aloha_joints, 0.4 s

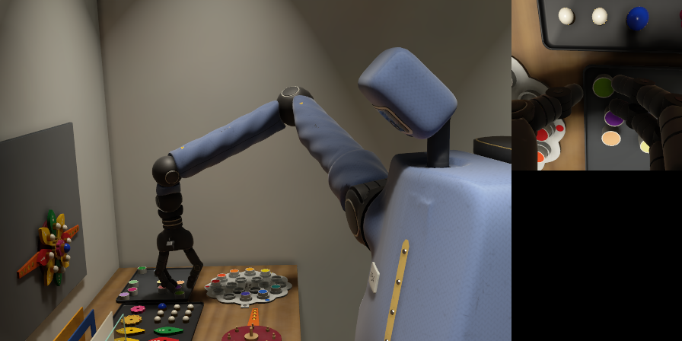R joints -9 113 -12 104 -68 18 121, 514 -754 55, -8 2 -100, 96 -25 -8, 31, tips 0 -28 177, 15 26 178, -15 26 178. Torso joints 573. Base. Camera 522 941 707, -14 -97 -18, -99 15 -4
[-0.149, 1.967, -0.205, 1.824, -1.191, 0.322, 2.113, 0.21, 0.000, -0.028, 0.177, 0.015, 0.026, 0.178, -0.015, 0.026, 0.178, 0.573, 0.000, 0.000, 0.000]

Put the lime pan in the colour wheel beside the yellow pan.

[-0.164, 1.961, -0.188, 1.814, -1.192, 0.319, 2.144, 0.21, 0.000, -0.028, 0.177, 0.015, 0.026, 0.178, -0.015, 0.025, 0.178, 0.573, 0.000, 0.000, 0.000]
